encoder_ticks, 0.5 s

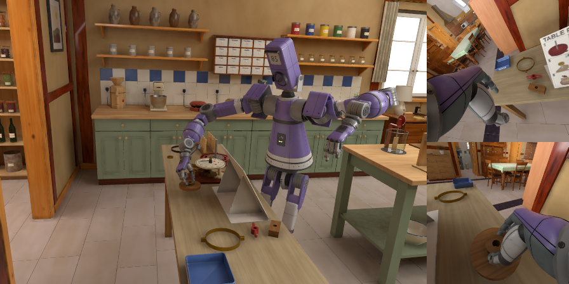R joints 64 66 -86 81 127 -22 -18, 472 -301 78, -5 49 -87, 99 11 0, 27, tips 15 18 124, 15 75 125, 7 44 67, -10 41 59. L joints 38 114 -28 116 111 -46 -2, 369 402 372, 0 0 -100, -97 26 0, 34, tips 15 -13 124, 15 -80 125, 7 -44 74, -10 -40 66. Torso joints 528. Base. Camera 1684 820 779, -75 -60 -27, -63 77 5
2775,2804,1070,2973,3491,1802,1845,27,15,18,124,15,75,125,7,44,67,-10,41,59,2477,3340,1734,3363,3314,1526,2022,34,15,-13,124,15,-80,125,7,-44,74,-10,-40,66,528,0,0,2048

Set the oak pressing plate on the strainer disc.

3039,2963,916,3135,3144,1802,2389,12,16,33,121,17,59,122,7,45,63,-10,43,56,2480,3342,1734,3364,3315,1526,2021,33,15,-13,124,15,-81,125,7,-44,74,-10,-40,65,527,0,0,2048
